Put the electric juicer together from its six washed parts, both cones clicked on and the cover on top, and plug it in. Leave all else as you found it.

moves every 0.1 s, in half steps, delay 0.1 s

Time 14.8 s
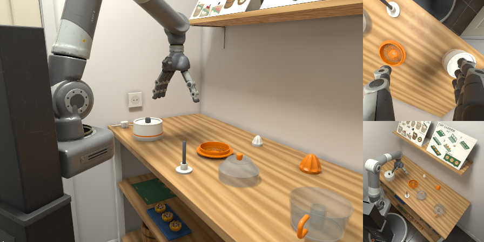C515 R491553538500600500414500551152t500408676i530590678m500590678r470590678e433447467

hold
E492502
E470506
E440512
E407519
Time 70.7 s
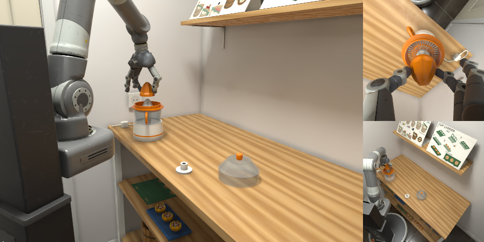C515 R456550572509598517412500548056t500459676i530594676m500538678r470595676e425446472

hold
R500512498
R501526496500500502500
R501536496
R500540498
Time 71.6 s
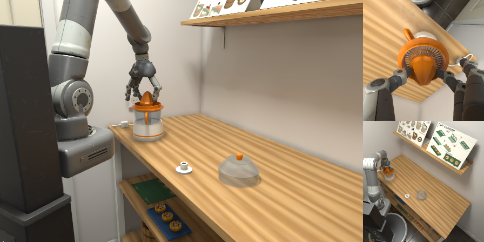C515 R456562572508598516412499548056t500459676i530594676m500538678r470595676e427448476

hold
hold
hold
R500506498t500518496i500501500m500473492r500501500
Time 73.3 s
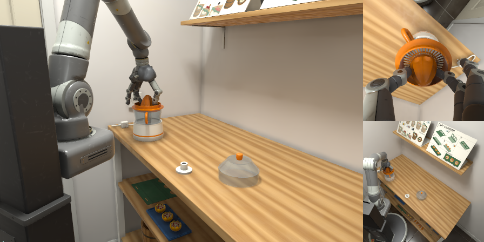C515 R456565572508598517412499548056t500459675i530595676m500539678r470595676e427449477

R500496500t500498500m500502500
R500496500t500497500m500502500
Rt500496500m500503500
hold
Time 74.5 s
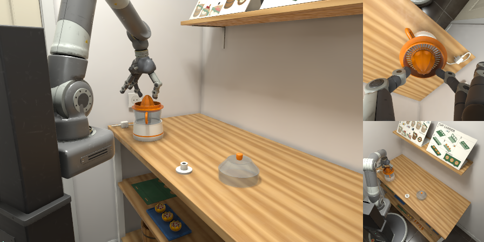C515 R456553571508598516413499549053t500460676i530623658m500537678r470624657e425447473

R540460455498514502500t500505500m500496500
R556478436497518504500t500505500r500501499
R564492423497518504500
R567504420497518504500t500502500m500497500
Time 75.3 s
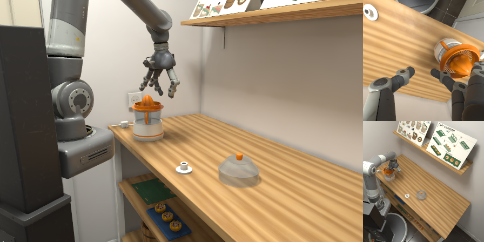C515 R481551542507599511428497569039t500466675i530620661m500528677r470622659e423444460

R567524422498520502500i500505496
R565524421495518503500i500502498
R567526422495518503500
R567526422496520501500
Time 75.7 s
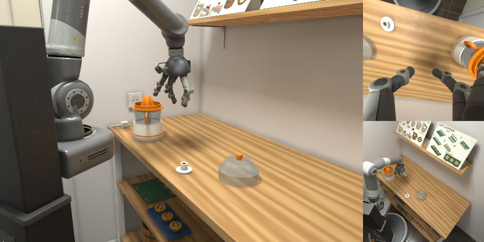C515 R495556524506599508439497579043t500466675i530624657m500532678r470625656e426444458

R565524421498520502500
R565526421497518504500
R567526422495518503500
R566526424496520501500
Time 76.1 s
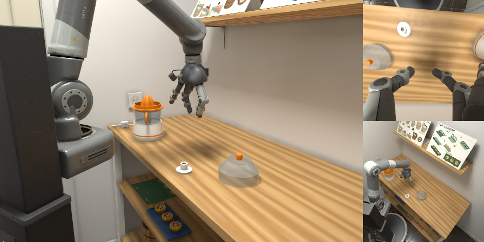C515 R510562506504600506451497587043t500466675i530625657m500532678r470625657e431445459

R566526424498520502500
R565528421498518502500
R567528422498518502500
R567526422496520501500
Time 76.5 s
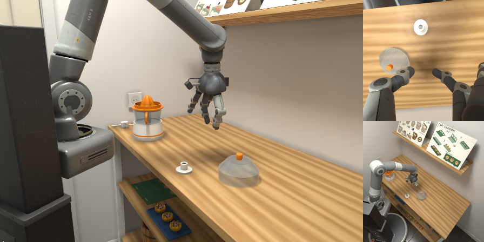C515 R527569486502600503466498594043t500466675i530625657m500532678r470625657e444448462

R564528423496520501500
R562530425498518502500
R559532430498516502500
R546530446498514502500
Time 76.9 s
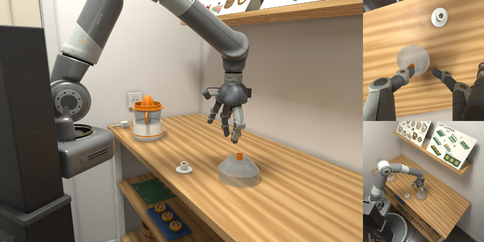C515 R539575471501600501479499598043t500466675i530625657m500532678r470625657e454452463

R527524467498510500500
R511512486
R503502496
R500500500500500500500
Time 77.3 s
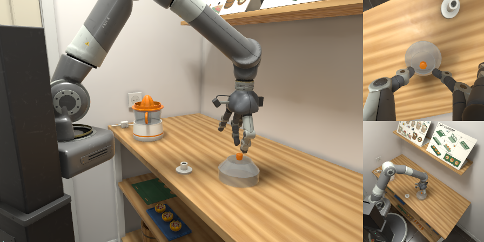C515 R545579465500600500485500599043t500466675i530625657m500532678r470625657e461457463

hold
hold
R498512500t500503500m500497500
R498524500t500504500m500496500
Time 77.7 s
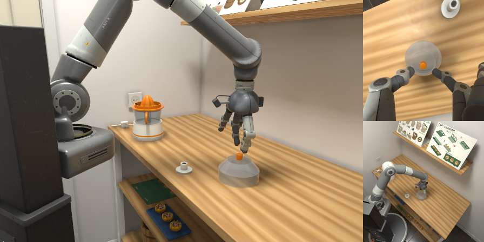C515 R545579465500600500485500599043t500466675i530625657m500532678r470625657e461457463

R500530500
R500530500t500501500m500499500
R498526500t500504499i500497503m500493498r500496503
R498518500t500506500i500499500m500494500r500500501
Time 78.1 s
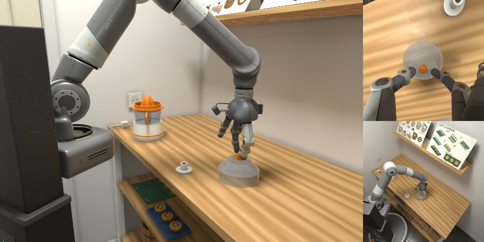C515 R544587465500600500485500599035t500469675i530625657m500528677r470624657e465459464

R500508500t500511501m500490501
Rt500510501m500491502
Ri500503497m500494500
Rt500504498i500504497m500493497r500499501
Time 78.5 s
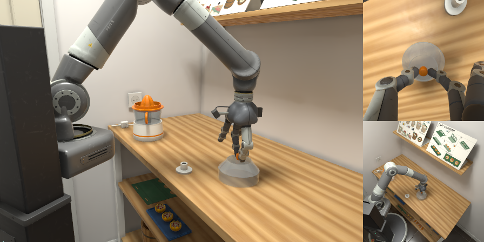C515 R544588465500600500485500599018t500478676i530619662m500519679r470624657e465459464

Rt500507496i500501500m500487494r500494505
Rt500510495i500495504m500483492r500493506
Ri500491507m500484494r500492506
Rt500511497i500491507m500483494r500492506
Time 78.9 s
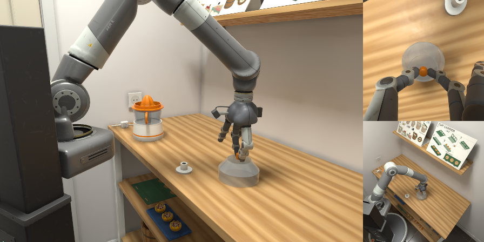C515 R544588465500600500485500599016t500479675i530615665m500518677r470618662e465459464

Ri500494504r500492506
Ri500497502r500492505
Rr500492505
Rt500510496r500492505
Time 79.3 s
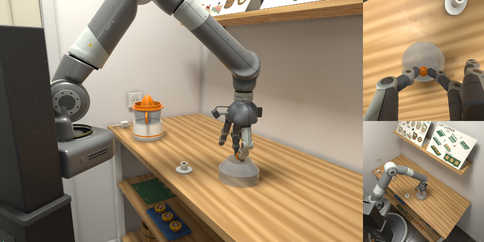C515 R544588465500600500485500599016t500479676i530606672m500518678r470608669e465459464

R500496502i500502499r500492505
R497478504500498500500r500492505
R490458510500494500500r500492504
R473446533500490500500
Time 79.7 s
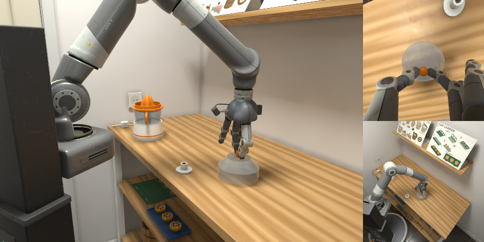C515 R544584466500600500483500599016t500479675i530607671m500518678r470600674e464458464

R454440556500484500500
R443442570500482500500r500498501
R436450573500482500500
R438454573500482502500
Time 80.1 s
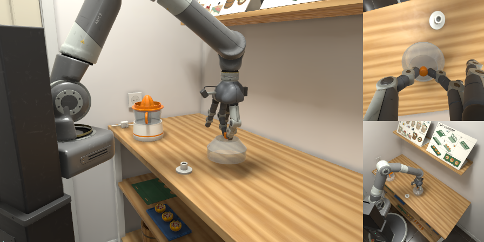C515 R532571480501600500470500595016t500479675i530608670m500518678r470595676e448450462

R438452575500482502500
R438454575500482502500
R438454575500480500500
R438454577500480502500
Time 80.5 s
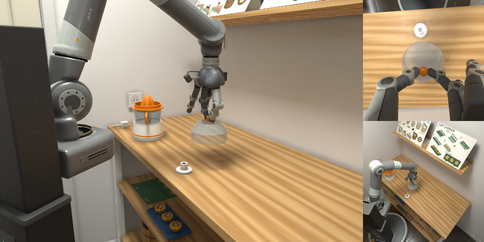C515 R519561495501600500458501591016t500479675i530608670m500518678r470595676e440447461

R436456575500482502500
R438458575500482502500
R438456577500482502500
R438456577500482500500
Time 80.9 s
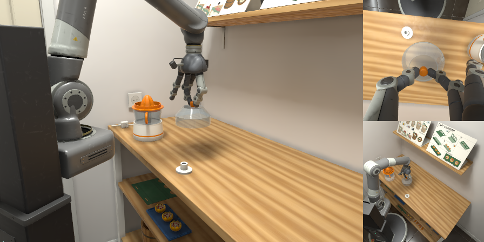C515 R504550514501600499444501583016t500479675i530608670m500518678r470595676e430445459

R436458575502482500500
R436458575502482502500
R438458577500482502500
R440458578500482500500
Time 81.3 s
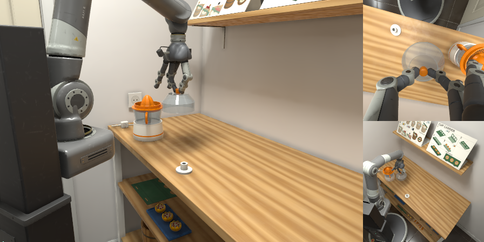C515 R489540531501600500433501574016t500479675i530608670m500518678r470595676e426444460

R438458577500480500500
R436460575500480502500
R435466579502482502500
R435476581502482500500
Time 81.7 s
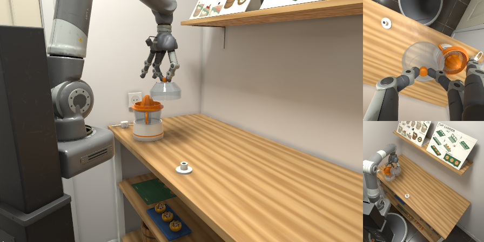C515 R475532549501600500422501563016t500479675i530608670m500518678r470595676e426445465

R431486580500482500500
R433496580500482500500
R438506577500482500500
R451512560502486502500
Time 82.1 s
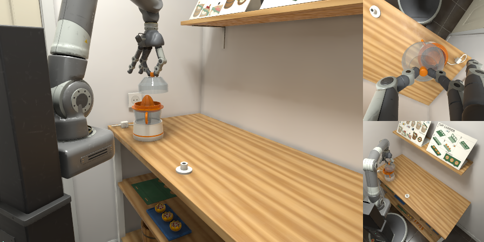C515 R462530565501600499415501553016t500479675i530608670m500518678r470595676e427447472

R468514538502492502500
R487508516502496500500
R497500504
hold
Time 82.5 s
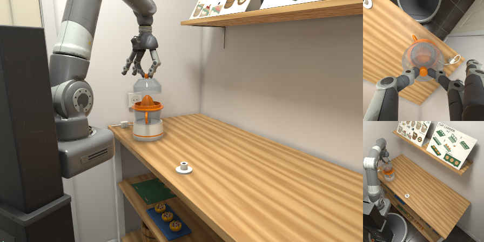C515 R456532572500600500412501548016t500479675i530608670m500518678r470595676e428449479

hold
R500500500
R500500500
R500508500
R502524498
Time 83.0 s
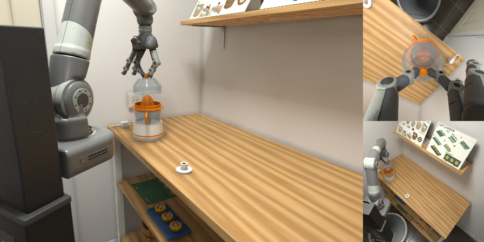C515 R456532572500600500412500548016t500479675i530608670m500518678r470595676e428449478

R502536498500500502500
R500544498502500502500
R500548500502500502500
R500546500
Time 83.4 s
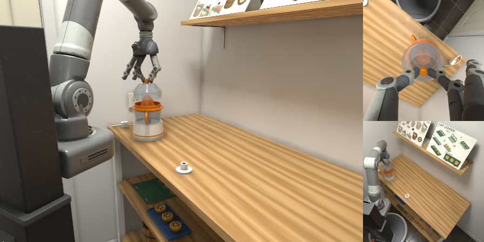C515 R456541572499600500412499548016t500479675i530608670m500518678r470595676e429450480

R500538500
R500526498
R498516498
hold
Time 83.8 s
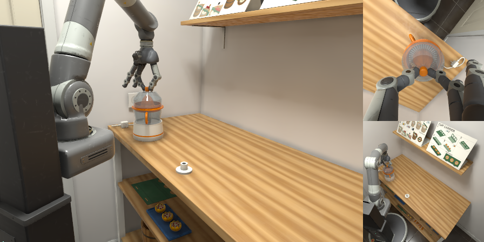C515 R456549572499600500412499548016t500479675i530608670m500518678r470595676e430451481

hold
Rt500508497m500487495
R502498500t500503499m500495498
Rt500499500m500501500
R500496500t500498500m500502500
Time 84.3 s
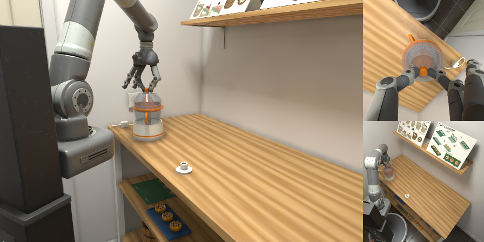C515 R456549572499600500412499548017t500479676i530608670m500519678r470595676e430451481

Rt500497500m500503500
R500496500t500496500m500504500
Rt500493500i500508494m500507500r500514492
Ri500512491r500517491
